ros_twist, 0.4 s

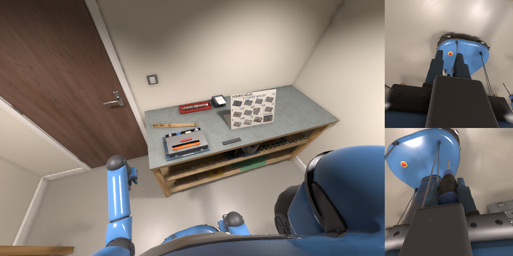R 139 -219 827, 0 0 -100, -9 -100 0, 30. L 469 223 976, 0 0 -100, -1 -100 0, 22. Base. Head -16 49. Camera 105 -19 1767, 63 -18 -76, -28 -96 0

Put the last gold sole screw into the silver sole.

right_twist: {linear: {x: 0.000, y: 0.000, z: 0.000}, angular: {x: 0.00, y: 0.00, z: 0.00}}
right_gripper: {position: 0.000}
left_twist: {linear: {x: 0.000, y: 0.000, z: 0.000}, angular: {x: 0.00, y: 0.00, z: 0.00}}
left_gripper: {position: 0.022}
cmd_vel: {linear: {x: -0.031, y: 0.054}, angular: {z: 0.001}}
head: {pan: 0.00, tilt: 0.00}
